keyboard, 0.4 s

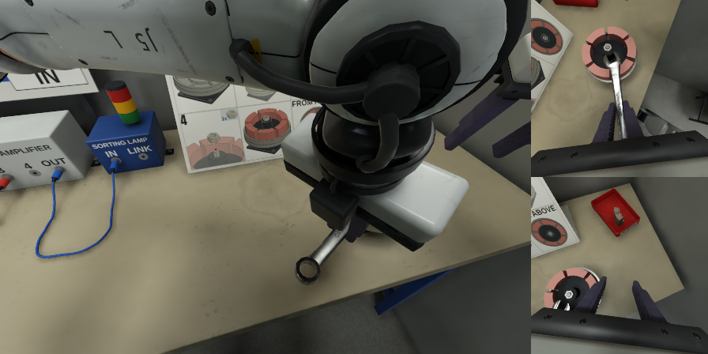R 347 217 286, 10 93 34, 96 0 -27, 60. L 110 264 162, 23 95 23, 71 0 -70, 19. Base. Head -3 46. Camera 1227, 0 72 70, 100 0 0

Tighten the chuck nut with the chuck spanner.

L> d8 f1 w7 q1 x19
